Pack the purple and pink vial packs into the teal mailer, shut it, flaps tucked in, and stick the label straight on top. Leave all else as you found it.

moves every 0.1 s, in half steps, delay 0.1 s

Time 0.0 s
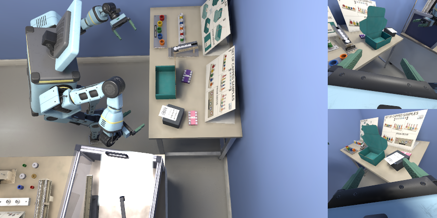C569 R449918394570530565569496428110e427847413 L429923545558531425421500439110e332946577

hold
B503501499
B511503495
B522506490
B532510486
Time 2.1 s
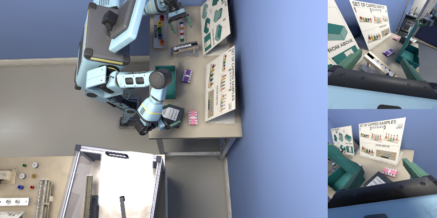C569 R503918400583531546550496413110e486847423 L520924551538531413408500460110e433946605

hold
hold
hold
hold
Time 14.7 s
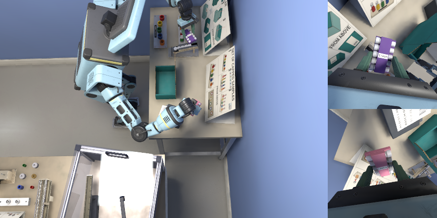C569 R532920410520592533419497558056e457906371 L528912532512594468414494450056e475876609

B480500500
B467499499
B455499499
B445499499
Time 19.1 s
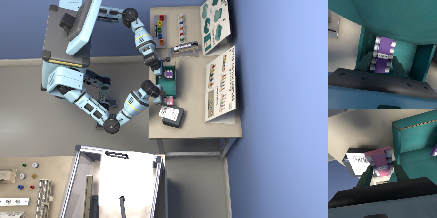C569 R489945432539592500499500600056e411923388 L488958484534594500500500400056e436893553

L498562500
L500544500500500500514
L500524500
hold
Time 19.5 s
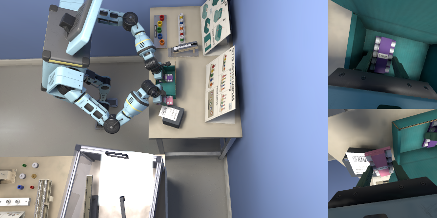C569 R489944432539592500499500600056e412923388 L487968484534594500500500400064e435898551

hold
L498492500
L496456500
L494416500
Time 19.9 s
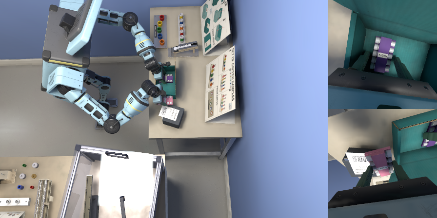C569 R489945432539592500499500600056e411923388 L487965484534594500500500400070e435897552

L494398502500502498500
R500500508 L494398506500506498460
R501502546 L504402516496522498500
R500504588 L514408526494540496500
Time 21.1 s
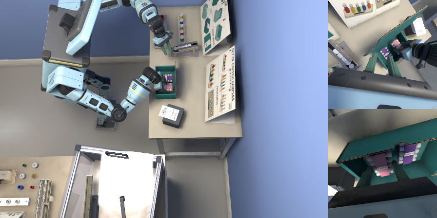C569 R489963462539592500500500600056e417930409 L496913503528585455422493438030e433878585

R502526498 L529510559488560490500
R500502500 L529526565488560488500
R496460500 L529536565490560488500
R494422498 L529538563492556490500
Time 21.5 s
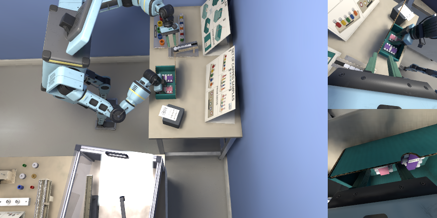C569 R489965462539592501500499600070e415932408 L503917518508578438401497483030e432886588

R494404496500498500500 L517526540494536494500
R494402496500494500460 L506510516498514496500
R502400486502480498500
R510404474504462494500
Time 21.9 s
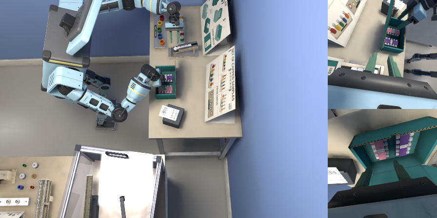C569 R488946461540592503496499600053e419927408 L505920524500576435400500500030e433887584

R517412464506450492500e505454446 L500502498
R521418462508442492500
R523422460510440490500
R521422460510440490500
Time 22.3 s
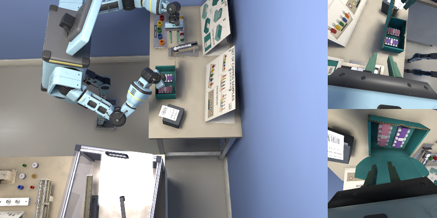C569 R492925453539588526454495588030e421915395 L505920523500577436400500500030e433887584

R521430458510440490500
R521442454508440490500
R523464450508440490500
R525482446508440490500
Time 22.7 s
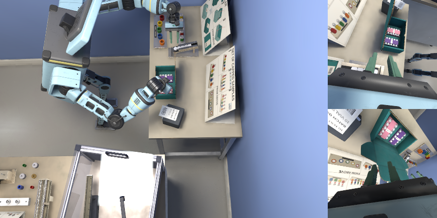C569 R496913444530584545423494563030e421909391 L505920523501577436400500500030e433887584

R525506442508442490500
R527524440508444490500
R523532446508452492500
R519526458506462494500
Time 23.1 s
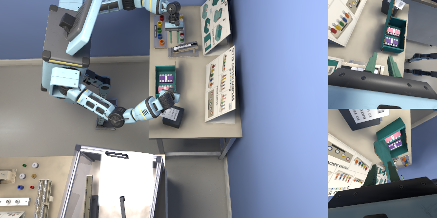C569 R502916430511578561402496521030e425901393 L505920523501577436400500499030e433887584

R517524464502468494500
R515524466502470494500
R510518476502480496500
R504508490500492498500
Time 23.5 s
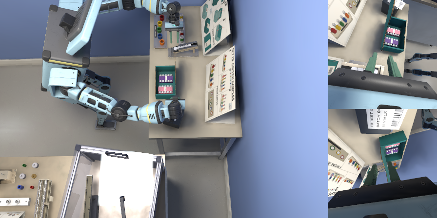C569 R505920423500576565400499501030e430894398 L505920523501577436400500500030e433887584

hold
hold
hold
hold
Re502508508
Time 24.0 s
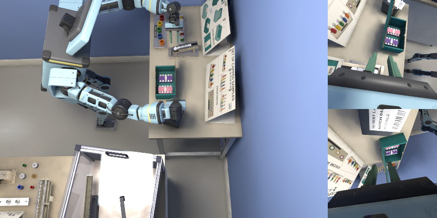C569 R505920423500577564400500500030e431892399 L505920523501577436400500500030e433887584

R500500498e504512516
Re502512518
hold
R500500500500500500500e504508516
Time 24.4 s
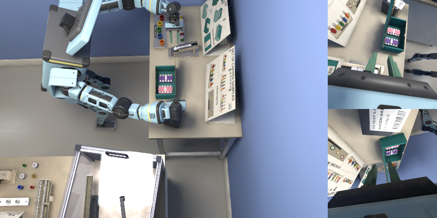C569 R505920423500576564400500500030e431894402 L505920523501577436400500500030e433887584

Re506508520
Re506506520
Re504504518
R500502498e504504518
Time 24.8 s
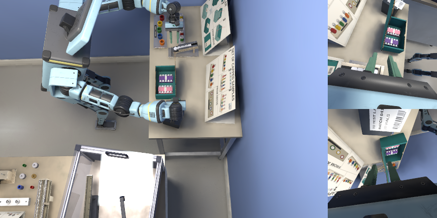C569 R505920423500576565400500500030e432895405 L505920523500577436400500500030e433887584

Re504502514
hold
hold
hold
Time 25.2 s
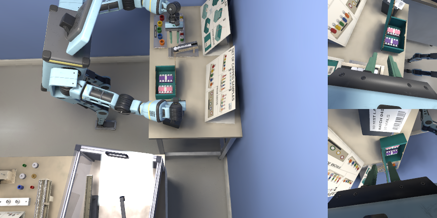C569 R505920423500576565400500500030e433895408 L505920523500577436400500500030e433888584

R500500500 L500502498502500500500
L500518484508500500500
R500506504500500500497 L499536466514500500500
R502530522 L501544458518500502500
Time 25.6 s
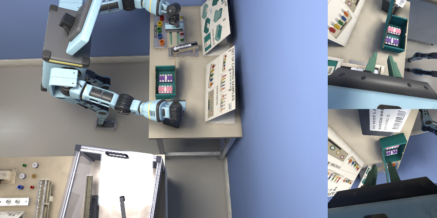C569 R505921423500577564400500500027e433896408 L505924520501580440400500500030e434888581

R503556542500500500497 L501544460518500502496
R505570554 L501550462512500500500
R505566554500500500496 L499554464504500500496
R503550540 L499546472
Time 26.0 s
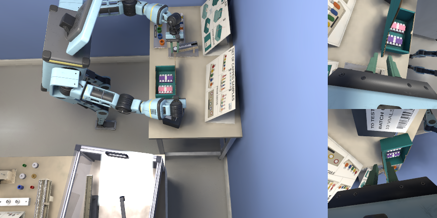C569 R506932432500577564400500499020e432903412 L505933512500585447400499500022e435889574

R500532526 L500532480500500498496
R500514512 L500516490
hold
hold
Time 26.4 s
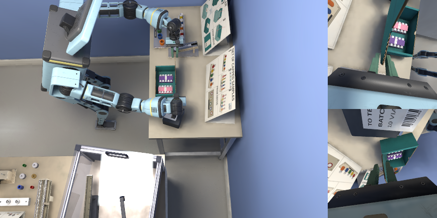C569 R506938437500577564400500499020e432908415 L505939509500585447400500500018e435892571

R498500500500500500496 L502500500500500500496
hold
R500500500500500500496 L500500500500500500496
R500500500500500500496
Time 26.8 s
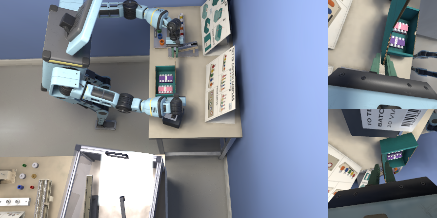C569 R506938437500577564400500499014e431909415 L505939509500585447400500500010e435892570

R500500500500500500496 L500500500500500500497
R500502500500500500497
R500500498500500500497 L500500500500500500497
hold
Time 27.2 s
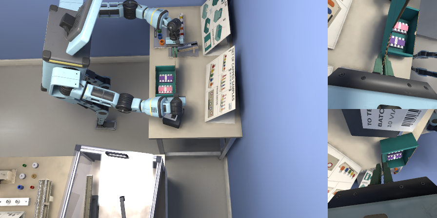C569 R506938437500577564400500499004e431909415 L505939509500585447400500500003e435892571

R500500500500500500497
hold
R500500500500504500500 L498500500500498500500
R496500500500516500506 L494500500500484500506
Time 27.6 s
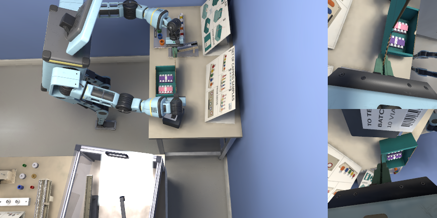C569 R506938436500577564400500500002e431909415 L505939509500585447400500500002e435892571

R488500500500530500500 L488500498500470500500
R484500502500538500500 L484500498498462500500
R484500502502540500500 L484500498498462500500
R484500502502538502500 L484500496498462500500
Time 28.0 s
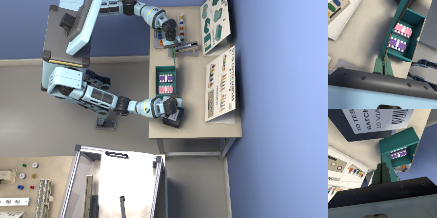C569 R504938437515577562402501522003e426921416 L503939508512585449403500477003e433894579

R486502502500538502500 L486502494498462502500
R488502504500538502500 L488500494500460500500e492488524
R488502506500538502500 L488500494500460500500e494486518
R488500508500538502500 L488500494500462500500e498488512
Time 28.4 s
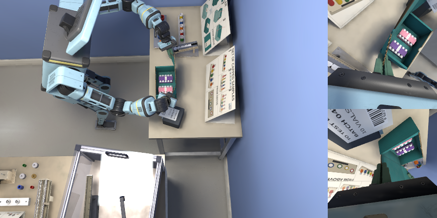C569 R501938438531577556413500549003e418933419 L500939507526585454413500451003e431893587

R488502508500540500500 L490502492500462500500
R488502508500540500500 L490502490500462500500
R490500508500538502500 L490500490500460500500
R492500510500538502500 L490500490500460502500
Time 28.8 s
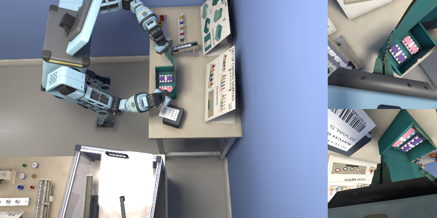C569 R498938440547576544431501572003e411941424 L497939505538585463430500428003e431891588

R492502512500538502500e479520538 L492500490500462500500
R492502512502538500500 L492500488500462500500
R492502512502538500500 L494500488500462500500
R494502512500538502500 L496502486500460500500
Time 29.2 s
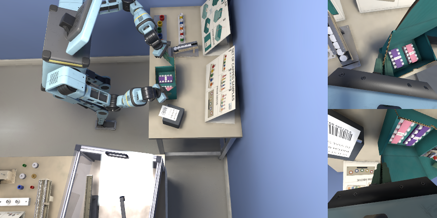C569 R496938443558576528457500590003e405946433 L495939502548585477457500410003e433890583

R496502512500540502500 L496502486500460500500
R498502512500540502500 L496500486500462500500
R498502514500538502500 L496500486500462500500
R498502514500538500500 L498500486500462500500
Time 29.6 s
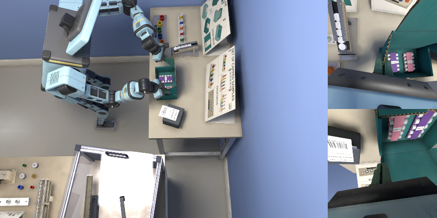C569 R495938446563577510484500599003e403948441 L494939499552585492485500401003e435891575

R498504512500536498500 L498502486500464498500
R494508506502524488500 L494506492500478486500
R488514502502510476500 L488512498500492474500
R484516498499502470500 L486514502499498468500e496512514
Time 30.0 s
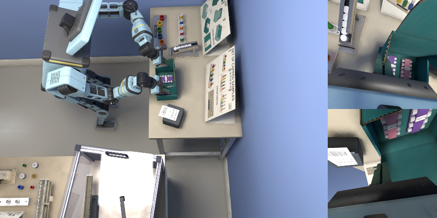C569 R494939448570572500501500600003e400949445 L493940497559581501502500400003e436891569

R486516496499502468500 L486516502501500468500
R488516494499502468500 L488516500499500468500
R488518496499502468500 L488520502499500468500
R490516494497498468500 L488518504501502468500e498508500
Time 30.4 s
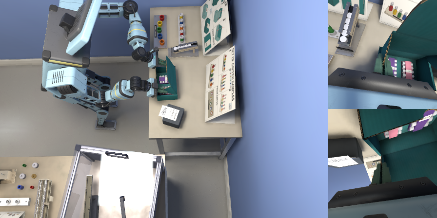C569 R491942448585553500501499600003e384957444 L490943497577564501501500400003e435895572

R490518494495496468500 L488520502501506468500e506478492
R492518492495496470500 L488520500501506472500e515432468
R494518494495496472500 L490520502504504474500e517404436
R496512494496498480500 L496514506504504482500e509422440
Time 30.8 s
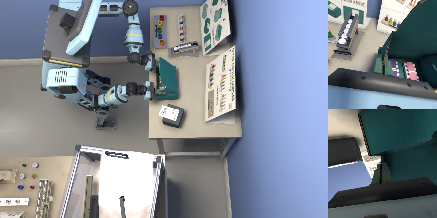C569 R489946447595530503496501600004e367962437 L488947497591542499498502400003e437884564

L500510510502502492500e502464474
L500506510
R504502496500502500500
hold
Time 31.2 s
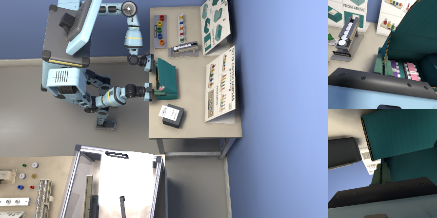C569 R488947448596526504495502600003e365962436 L487947497592539498497502400003e437880561

L500506506500502500515
hold
hold
L500500500500500500500
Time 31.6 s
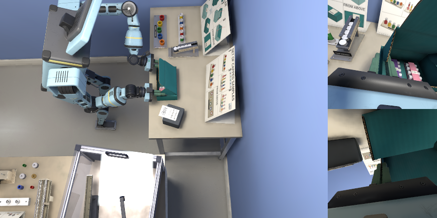C569 R488947447596526503496503600003e365963436 L487948498592539498497502400018e437880561

hold
L476488500
L440474501500500500540
L440464513492492506500e498478514
